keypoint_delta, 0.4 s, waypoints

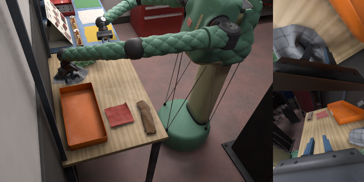R -152 1006 1405, 29 38 -88, -95 0 -31, 28. L -400 1138 1187, 0 100 0, -64 1 -77, 40. Base. Camera 2011, 4 72 70, 100 -5 0

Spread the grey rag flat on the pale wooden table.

R500500500 L500511500 B500500500
